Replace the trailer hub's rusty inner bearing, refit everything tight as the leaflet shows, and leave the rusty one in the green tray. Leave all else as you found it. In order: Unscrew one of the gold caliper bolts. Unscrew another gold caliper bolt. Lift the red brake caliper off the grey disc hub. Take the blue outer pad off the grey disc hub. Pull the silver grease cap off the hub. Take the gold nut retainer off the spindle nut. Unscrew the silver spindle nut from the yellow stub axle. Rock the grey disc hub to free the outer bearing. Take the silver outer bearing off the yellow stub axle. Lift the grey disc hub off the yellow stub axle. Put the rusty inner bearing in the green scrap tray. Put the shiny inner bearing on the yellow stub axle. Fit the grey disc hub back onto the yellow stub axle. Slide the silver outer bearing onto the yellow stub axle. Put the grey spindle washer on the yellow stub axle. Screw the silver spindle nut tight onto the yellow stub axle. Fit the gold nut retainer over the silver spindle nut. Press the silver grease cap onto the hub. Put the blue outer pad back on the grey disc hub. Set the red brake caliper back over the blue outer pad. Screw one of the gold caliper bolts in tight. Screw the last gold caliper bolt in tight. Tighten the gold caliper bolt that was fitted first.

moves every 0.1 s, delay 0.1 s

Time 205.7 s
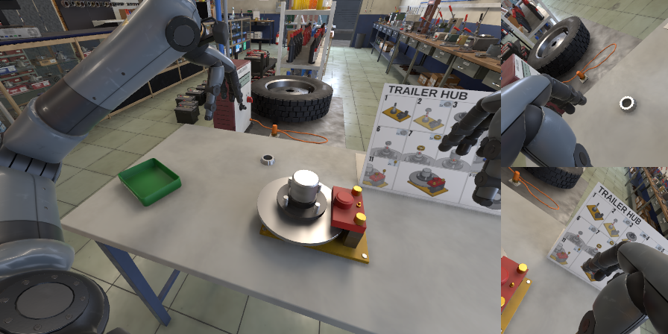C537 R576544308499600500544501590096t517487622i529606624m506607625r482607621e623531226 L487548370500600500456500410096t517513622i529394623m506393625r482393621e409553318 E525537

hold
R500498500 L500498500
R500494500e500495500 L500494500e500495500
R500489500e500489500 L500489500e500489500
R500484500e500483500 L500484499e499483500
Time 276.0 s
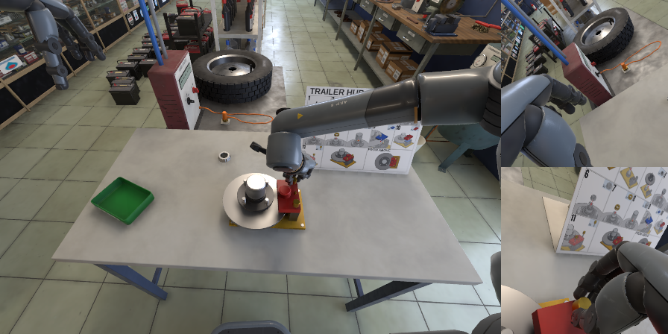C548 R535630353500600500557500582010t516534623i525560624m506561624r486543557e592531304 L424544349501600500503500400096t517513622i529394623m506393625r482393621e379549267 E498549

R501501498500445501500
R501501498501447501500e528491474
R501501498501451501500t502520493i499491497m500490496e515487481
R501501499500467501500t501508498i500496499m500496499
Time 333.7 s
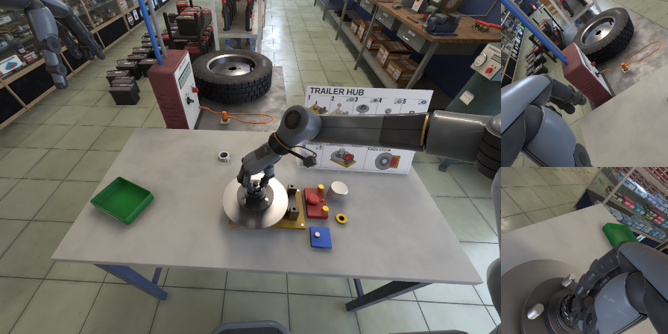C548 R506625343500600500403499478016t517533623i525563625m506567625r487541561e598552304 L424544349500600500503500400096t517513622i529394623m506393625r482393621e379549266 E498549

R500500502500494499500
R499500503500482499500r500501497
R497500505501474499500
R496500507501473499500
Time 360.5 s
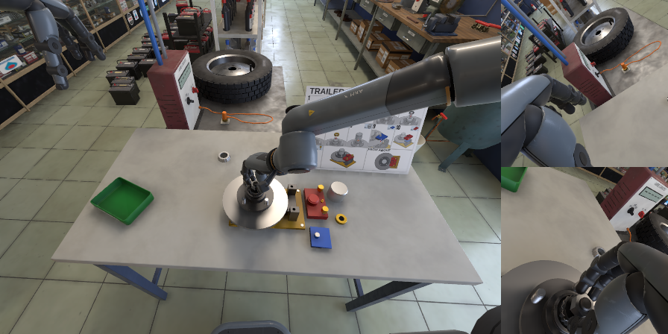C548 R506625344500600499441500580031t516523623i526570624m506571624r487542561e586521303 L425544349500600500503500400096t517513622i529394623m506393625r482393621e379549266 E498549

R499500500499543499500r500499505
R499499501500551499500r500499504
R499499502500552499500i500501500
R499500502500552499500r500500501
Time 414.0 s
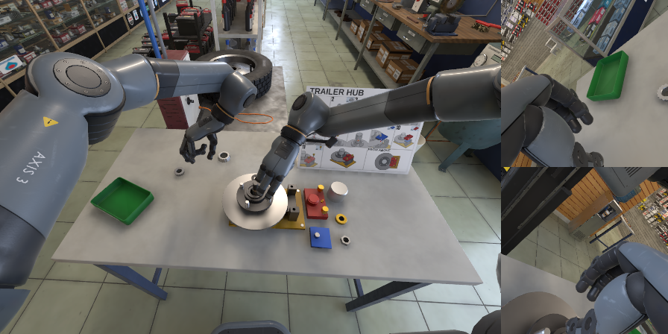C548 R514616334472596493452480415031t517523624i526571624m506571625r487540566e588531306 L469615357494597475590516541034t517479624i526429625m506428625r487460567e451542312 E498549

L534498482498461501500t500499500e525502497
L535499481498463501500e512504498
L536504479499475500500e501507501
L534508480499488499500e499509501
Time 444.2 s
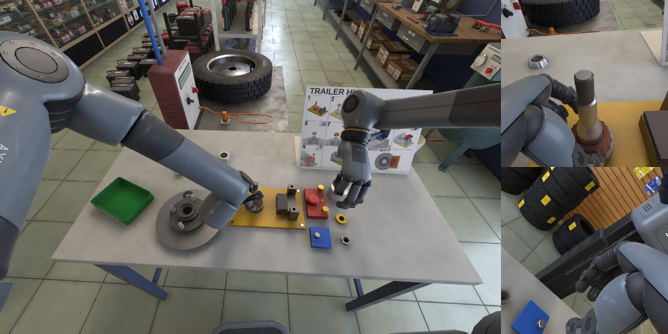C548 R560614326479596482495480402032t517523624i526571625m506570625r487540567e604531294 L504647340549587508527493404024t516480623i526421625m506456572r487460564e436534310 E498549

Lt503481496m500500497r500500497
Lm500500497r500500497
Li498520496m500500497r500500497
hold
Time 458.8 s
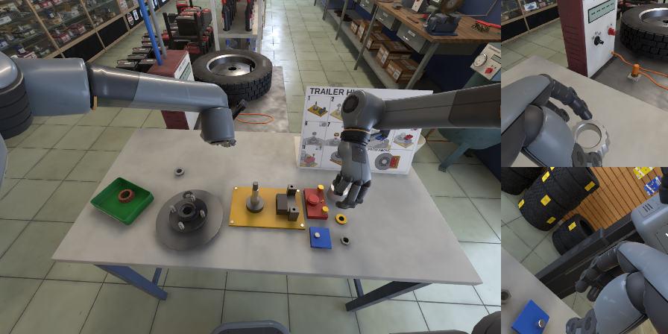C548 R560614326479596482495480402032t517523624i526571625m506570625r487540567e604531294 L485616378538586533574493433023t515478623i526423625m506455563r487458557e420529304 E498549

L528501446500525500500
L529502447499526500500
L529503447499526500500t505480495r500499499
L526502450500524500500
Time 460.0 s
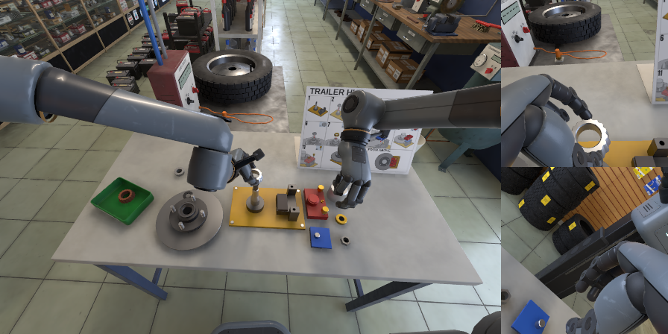C548 R560614326479596482495480402032t517523624i526571625m506570625r487540567e604531294 L503617343550586507527492404023t516478623i526423625m506455563r486457556e414526300 E498549

hold
hold
hold
L501503496e503498501
L503507493
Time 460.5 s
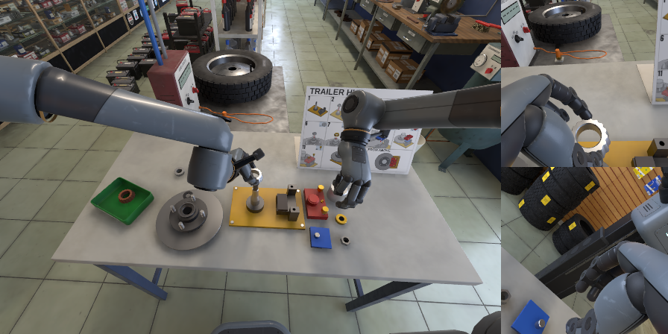C548 R560614326479596482495480402032t517523624i526571625m506570625r487540567e604531294 L504618342550586507527492404023t516478623i526423625m506455563r486457556e415525300 E498549

L504512492
L503516494
L501521497
L499526499
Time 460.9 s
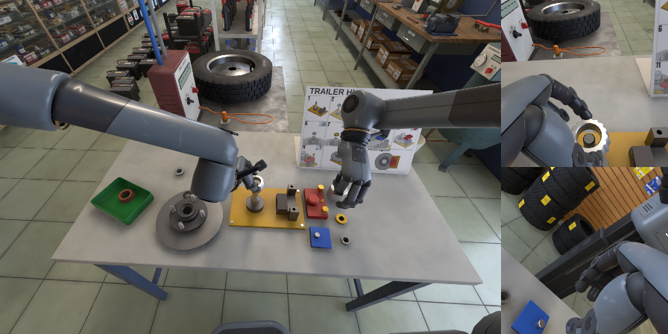C548 R560614326479596482495480402032t517523624i526571625m506570625r487540567e604531294 L505625340550586507527492404023t516478623i526423625m506455563r486457556e417530303 E498549

L499528499
L500528499
L500525500
L499522500
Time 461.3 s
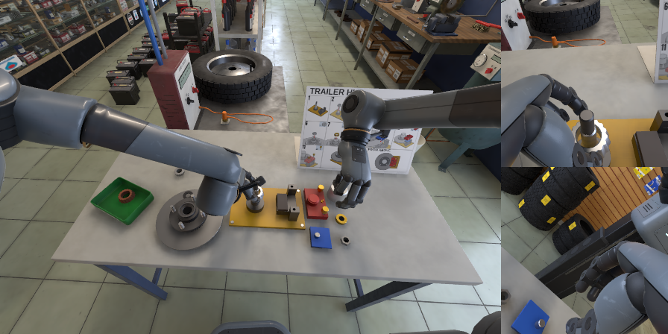C548 R560614326479596482495480402032t517523624i526571625m506570625r487540567e604531294 L505637340550586507527492404023t516478623i526423625m506455563r486457556e419539306 E498549

L499517499
L500513499t505481496
L500512499e506506503
L500511499e506506503
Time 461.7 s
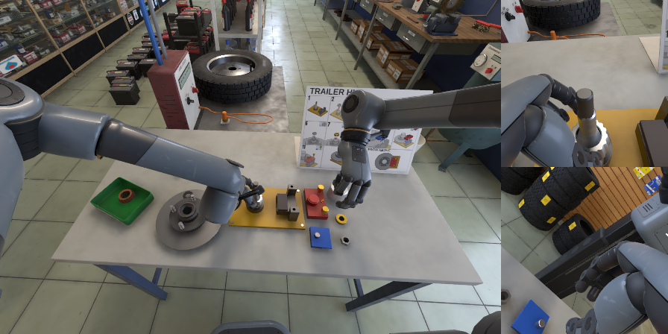C548 R560614326479596482495480402032t517523624i526571625m506570625r487540567e604531294 L505644340550586507527492404023t517478623i526423625m506455563r486457556e421544308 E498549

L500511500
L499511499
L499507499
hold
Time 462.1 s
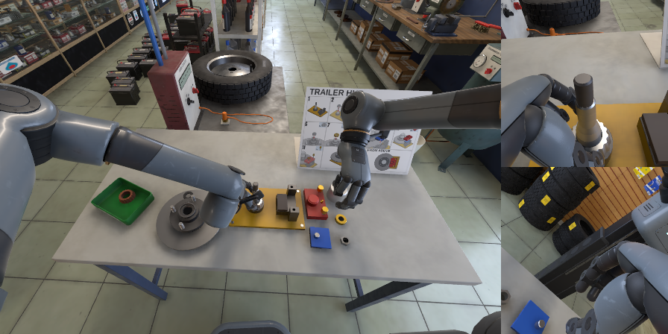C548 R560615326479596482495480402032t517523624i526571625m506570625r487540567e604531295 L505647340550586508527493404023t518478624i526422625m506455563r486457556e421547309 E498549

L500505499499500501500
hold
hold
L500503499t502485497i499515497
L500499499t500495499i499505499
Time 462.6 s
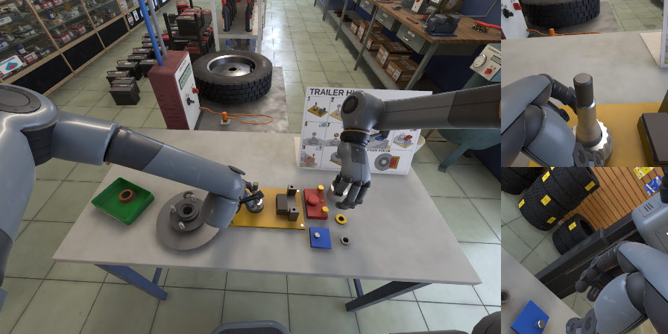C548 R560615326479596482495480402032t517523624i526571625m506570625r487540567e604531295 L505647340550586508527493404023t518478624i526422625m506455563r486457556e421547308 E498549

L500488500t500501500i500499500
L500474500t500502500
L500458499t500503500i500498500
L500448499t500511500i501493500m500501505r500502504
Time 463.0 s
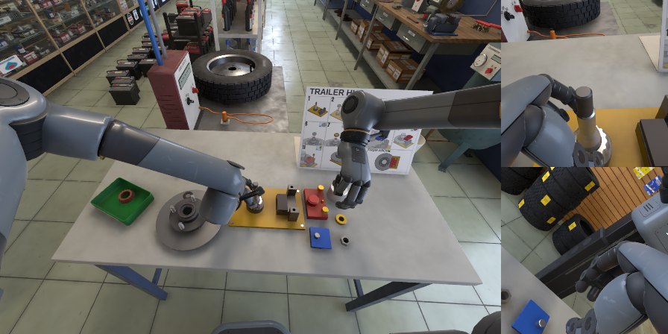C548 R560615326479596482495480402032t517523624i526571625m506570625r487540567e604531294 L505640340549587507527493404024t518479623i526422625m506455563r486457556e419539306 E498549

L500444500t499516500i501488500m500500506r500503506
L500448500t499514500m500500506r500502507e491463483
L501467500i500496500m500500506r500501506e495476488
L501488500m500501505r500500504e500491496
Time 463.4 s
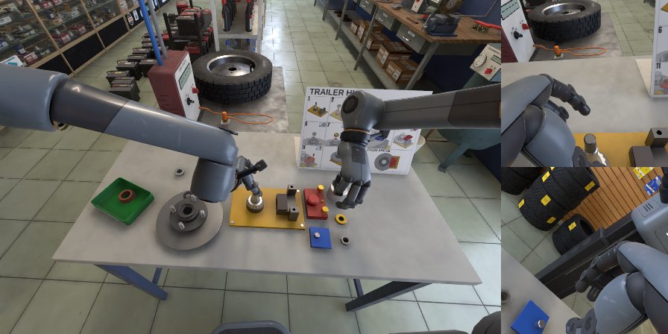C548 R560614326479596482495480402032t517523624i526571625m506570625r487540567e604531294 L505617340549587508528493404045t517495624i527410625m506456570r487460563e415524300 E498549

Li500501500r500500503
Lm500500502
hold
hold
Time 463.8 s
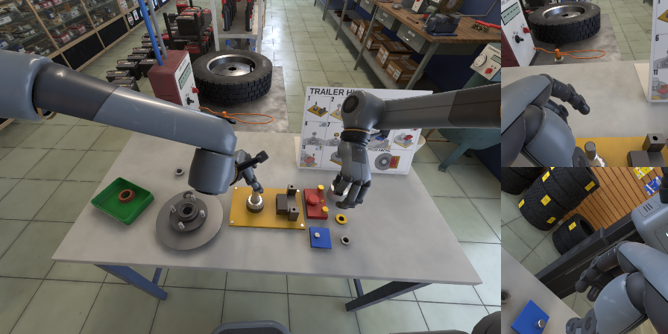C548 R560614326479596482495480402032t517523624i526571625m506570625r487540567e604531294 L505616340549587507527492404046t517497624i527411625m506456575r487460567e416524300 E498549

Li500499500m500500501
Lt500504500i500495500m500499511
Lt500510500i501489500m500488532
Lt500514499i501486499m500458545
Lt500512498m500445535
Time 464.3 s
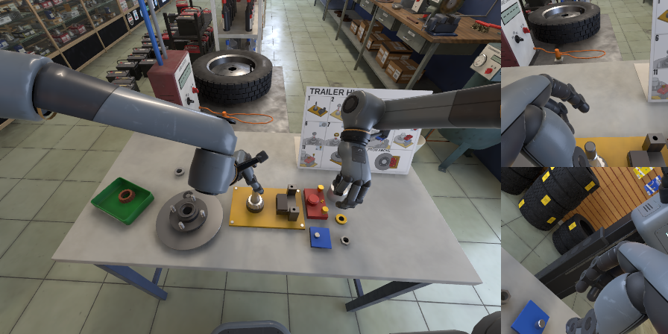C548 R560614326479596482495480402032t517523624i526571625m506570625r487540567e604531294 L505616340549587507527492404061t516504624i528402625m506451600r487460567e416524300 E498549

Li501495499m500453515
Lm500474501
Lm500489499
hold
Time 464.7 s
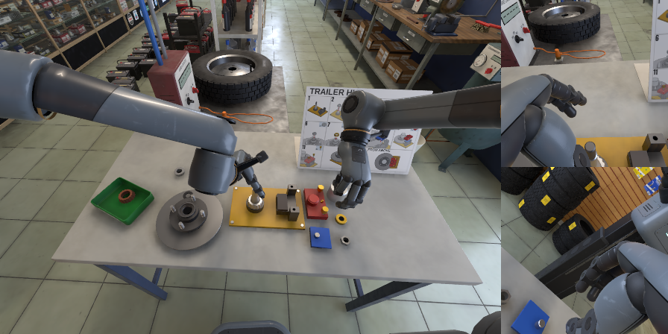C548 R560614326479596482495480402032t517523624i526571625m506570625r487540567e604531294 L505616340549587507527492404096t516513622i529394624m506395625r487460567e416524300 E498549

R499500500 L495500499500495501500t500491502i500503501m500505500
R496500500 L479500496499477506500t500485502i499508501m500511500
R491500499 L463500493498459511500t500484501i499511501m500513500
R484500499500501500500 L456500493496451513500t500488500i499512500m500513500e526499511
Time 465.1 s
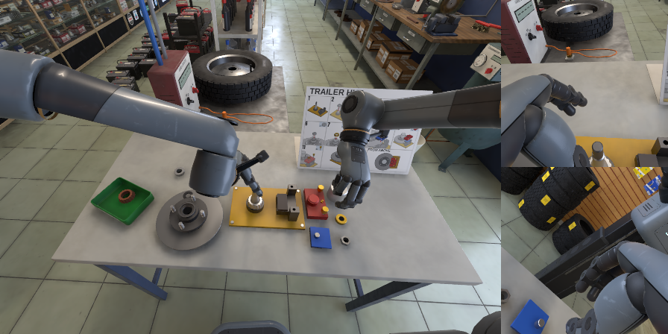C548 R559614326479596482495480402032t517523624i526571625m506570625r487540567e604531295 L498616339541590517549494413084t517502624i528401625m506402624r487460567e419523302 E498549

R477501500 L456500494493450513500t500490500i499511500m500512500
R468501500500501500500 L455500495490449512500t500488500i499511500m500512500
R459501500500502500500 L453501496488449511500t500485500i499511500m500512500
R450501500500503500500 L452501497487449508500t500488500i499511500m500512500
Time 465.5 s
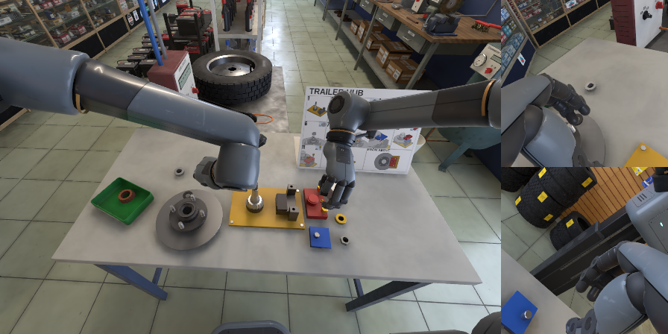C548 R547615326479596482494480402032t517523624i526571625m506570625r487540567e598532300 L477616337506597525596501471054t517487624i527416625m506417624r487460567e425527306 E498549

R443501499500503500500e474503519 L451502497485449505500t500497500i499512500m500510500e494511501
R438501498500503501500e469503520 L450502497484449502500t500498500i500505500m500505500e490505498
R435501499500503501500 L450500498485448500500t500502500m500500501e483506495
R434501499500503500500 L449500498486448497500t501494499i500502499m500502499r500500499e473511491
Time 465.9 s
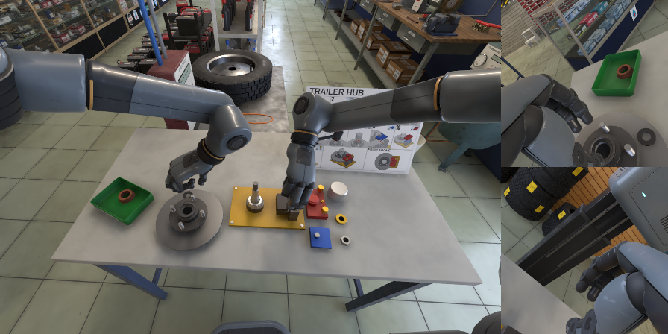C548 R522615326478596483490480403032t517523624i526571625m506570625r487540567e585534308 L456616335489599499589510544035t517479624i526427625m506428624r487460567e420530305 E498549

R433502499501503500500 L449502498487448494500t500498500i500503500m500502500r500500501
R433502499501503501500 L451506496488449491500t500495499i500503499m500503499r500500499
R434502499500503501500 L461511494490454491500t501489498i499506499m500506499r500500497
R438506500500503501500 L491520493494471494500t500501500i500500501m500499500r500500501
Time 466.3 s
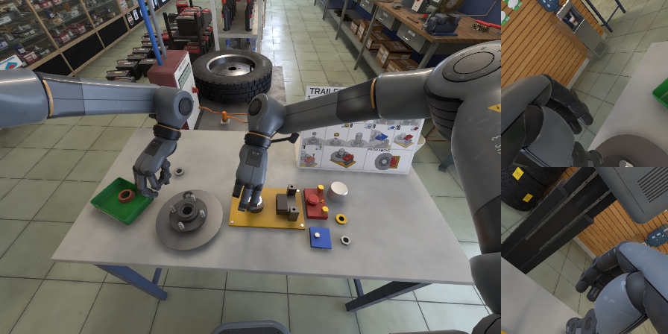C548 R493616325478596483486480403032t517523624i526571625m506570625r487540567e566539315 L436618333509597478534518592028t517475623i526430624m506430624r487460566e405540298 E498549

R445512501501503501500e455516505 L517525494498489497500i500499501m500498501r500500501
R456521504 L519516497
R468524506 Li500499500
R483515504
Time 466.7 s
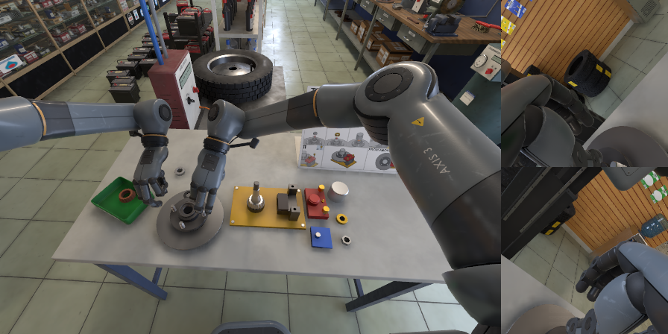C548 R470623326477596484483480403032t517523624i526571625m506570625r487540567e547548316 L439625331517596476518521596030t517477623i526430625m506430625r487460566e405544299 E498549

R494505501 L499500499
hold
R501500500500500500500
hold
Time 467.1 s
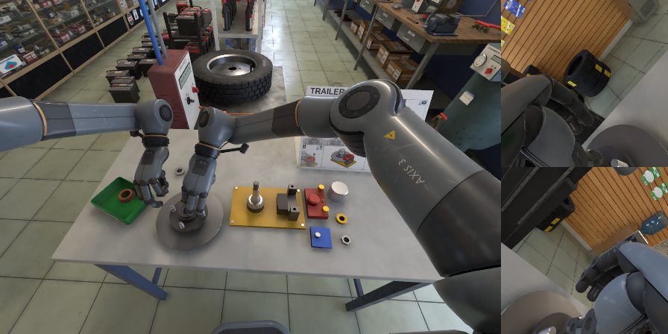C548 R467625326476596485483480403032t517523624i526571625m506570625r487540567e546550316 L440625331517596477518520596031t517477623i526429625m506430625r487460566e405544299 E498549

hold
R500500500
hold
R500504502 L502504500
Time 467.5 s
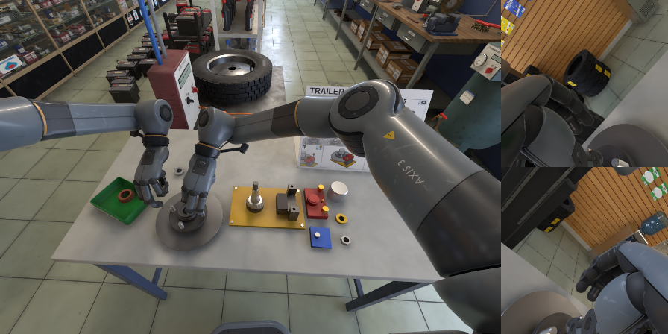C548 R467625326477596484483480403032t517523624i526571625m506570625r487540567e546550316 L440625331517596477518520596031t517477623i526429625m506430625r487460566e405544299 E498549

R499512504 L504512502
R498517506 L505518503
R497518507 L505519503
R497518506 L505518502
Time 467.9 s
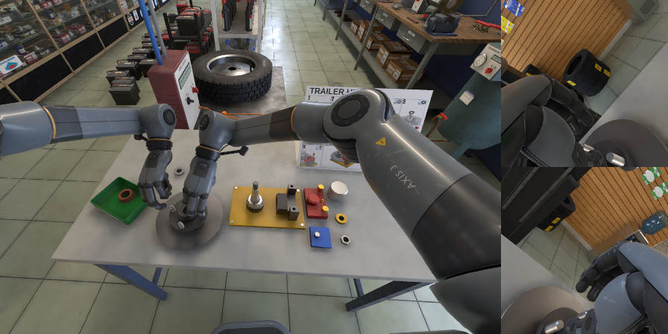C548 R466630328476596484483480403032t517523624i526571625m506570625r487540567e543556315 L441630332517596476518521596031t517477623i526429625m506430625r487460566e407548301 E498549

R498517504 L504517501e507508505
R499515502 L503516500e507507505
R500514501 L501515500
R500511500 L500510500
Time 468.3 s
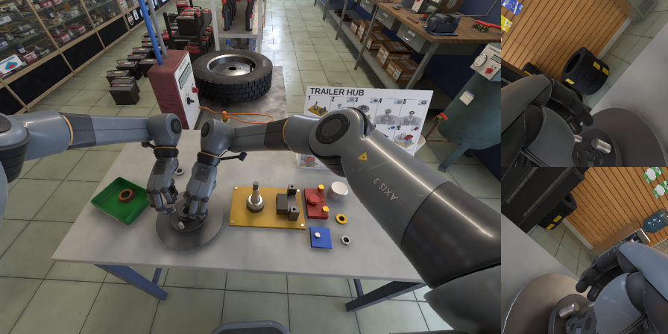C548 R465638330476596484483480403032t517523624i526571625m506570625r487540567e539562314 L443638333517596476518521596031t517477623i526429625m506430625r487460566e410553303 E498549

hold
hold
L501500499
hold
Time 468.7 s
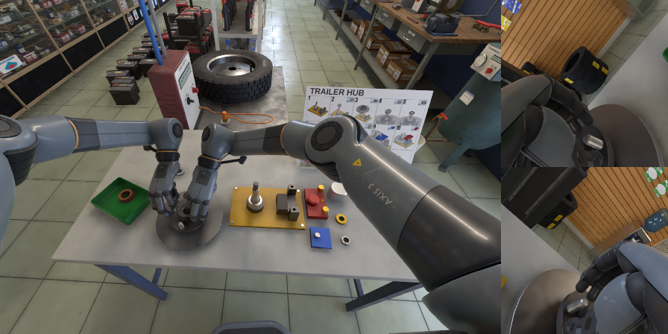C548 R465640330476596484483480403032t517523624i526571625m506570625r487540567e539563314 L442640333517596476518521596031t517477623i526429625m506430625r487460566e410553303 E498549

hold
hold
hold
L500499500
hold
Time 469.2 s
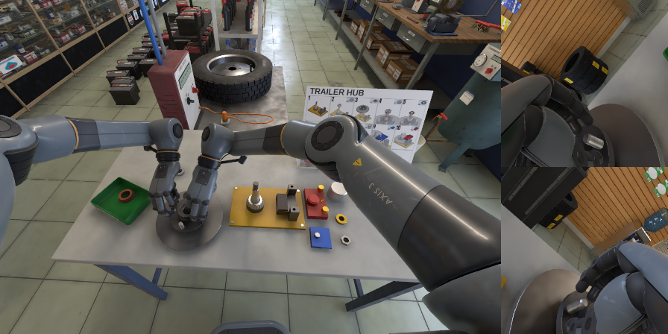C548 R465640330476596484483480403032t517523624i526571625m506570625r487540567e539563314 L443640333517596477518520596031t517477623i526429625m506430625r487460566e410553303 E498549

hold
L500500500
R500502500 L500503500500499500500
R500504500 L501506500
R500505499 L502507500
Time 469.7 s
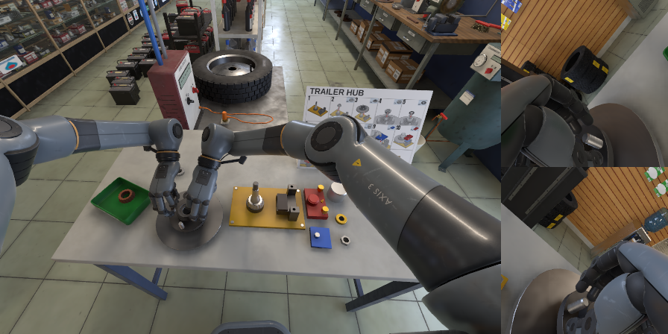C548 R465641330476596484483480403031t517523624i526571625m506570625r487540567e539563314 L443641333517596477517521596031t517477623i526429625m506430625r487460566e411554303 E498549

R500505499 L501506500
L500504500
hold
hold
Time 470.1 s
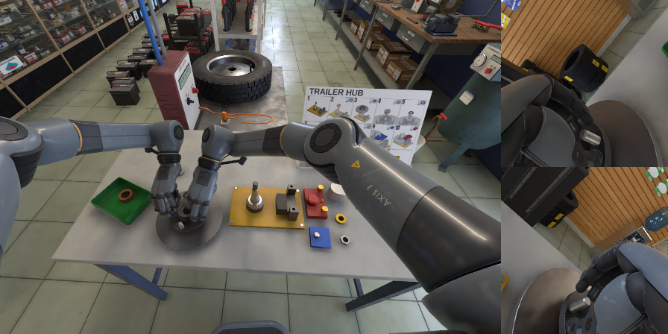C548 R465641331476596485483481403031t516523623i526571625m506570625r487540567e538564314 L443642333517596477517520597030t517476623i526429625m506430625r487460566e411555304 E498549

Rt501504500i499495500m500495500 Lt500496501i499506500m500505500
hold
R500504499499499500500i499495500m500495500 Li499506500m500506500
Rt501504500i499494500m500495500 Lt500495500i499506500m500506500
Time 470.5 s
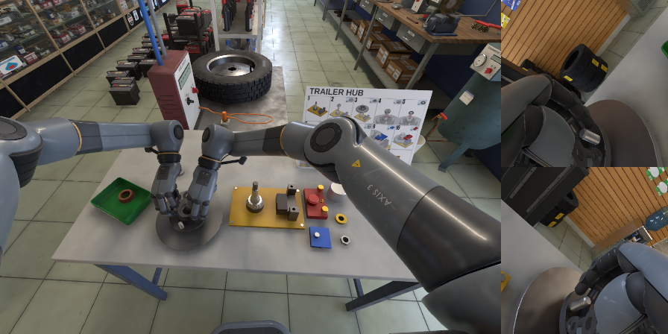C548 R465641331476596485483481403024t516525623i525566625m506566625r487540567e538564314 L443642333517596478517520597023t516473624i525435625m506433625r487460566e411555303 E498549

Rt501504500i499494500m500495500 Lt500494500i499506500
Ri499494500m500495500 Lt501494500i499507500m500501499
Rt501506500i499494500m500494500 Lt501494500i499507500
Rt501504500i499494499m500500499 Lt501494499i500504499
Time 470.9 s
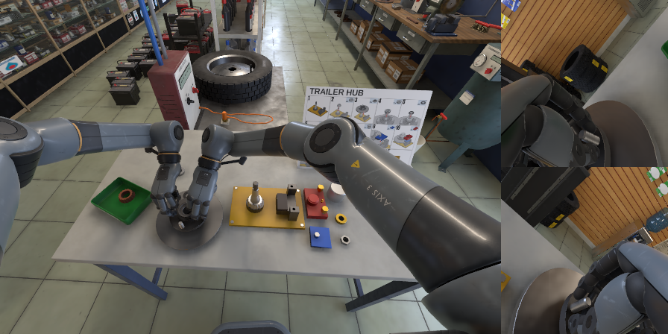C548 R465641331476596485484481403015t516528623i525559625m506561625r487540567e538564314 L443642333517596477517520596012t516467624i524441626m506435625r487460566e411555304 E498549

Rt501504500i500499499 Lt501494500i500502499
Rt501504500 Lt501493498i499508498m500504499
Rt501504500 L500502500t503477490i499517494m500512495r500500498
Rt501504500 Lt506463480i498525489m500519491r500500497
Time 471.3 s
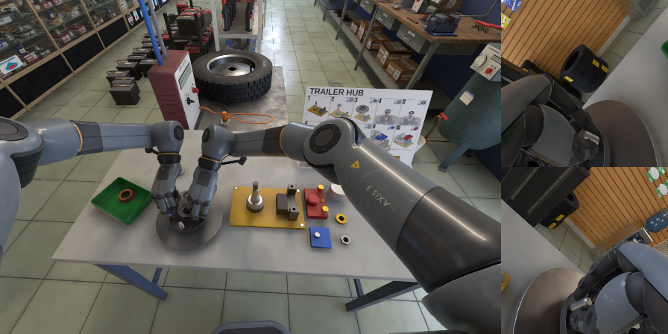C548 R465641330476596485484481403011t516533623i525559625m506562624r487540567e538564314 L443643333517596477517520596007t515463623i524443626m506437624r487460566e411555304 E498549

Rt500504500m500501500 Lt508459476i498527487m500520490r500500497
Rt500504500i500499500 Li498526487r500500497
Lt512460476i498527486m500510495r500500497
Rt501506498i500496499m500497499 Lr500500497
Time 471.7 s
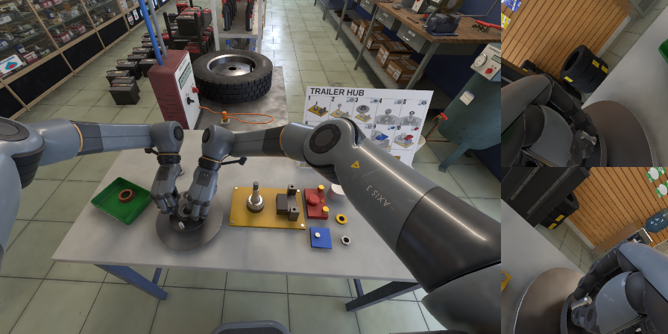C548 R465641330477596484484480403008t516537623i525560625m506564624r487540567e539564313 L443643333517596477517520596000t512461622i524445625m506445621r487460562e411555303 E498549

Rt503522491i499487495m500489496r500500498 Lm500510496r500500497
Rt506535480i498479490m500482491r500500497
R499501499t508538477i498478490m500480490r500500497 Lr500499498
Rt509537478i498478490m500485493r500500497
